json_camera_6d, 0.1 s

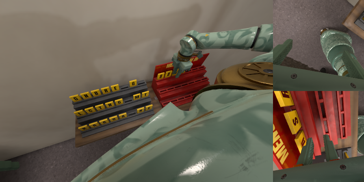R 247 -106 624, 1 56 83, 33 78 -53, 23. L -427 263 287, 0 56 83, 79 -51 35, 110. Base. Head -38 56. Camera 1455, 0 -56 -83
{"right": {"position": [0.247, -0.106, 0.624], "rotation": [0.945, -0.275, 0.175, 0.326, 0.785, -0.527], "gripper": 0.023}, "left": {"position": [-0.427, 0.263, 0.287], "rotation": [-0.616, -0.655, 0.439, 0.788, -0.510, 0.345], "gripper": 0.110}, "base": [0.000, 0.000, 0.000], "head": [-0.662, 0.976]}

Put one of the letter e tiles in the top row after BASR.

{"right": {"position": [0.209, -0.068, 0.616], "rotation": [0.945, -0.273, 0.180, 0.327, 0.783, -0.530], "gripper": 0.023}, "left": {"position": [-0.428, 0.263, 0.287], "rotation": [-0.616, -0.655, 0.438, 0.788, -0.510, 0.345], "gripper": 0.110}, "base": [0.000, 0.000, 0.000], "head": [-0.661, 0.976]}
